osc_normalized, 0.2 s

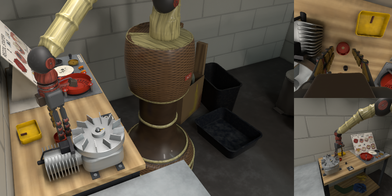R 114 -746 56, 0 1 -100, -98 19 0, 68. Base. Camera 831 -1110 718, -52 62 -58, 77 64 0

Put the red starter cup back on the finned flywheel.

[0.000, -0.003, -0.080, 0.000, 0.000, 0.000, -0.02, 0.000, 0.000, 0.000]
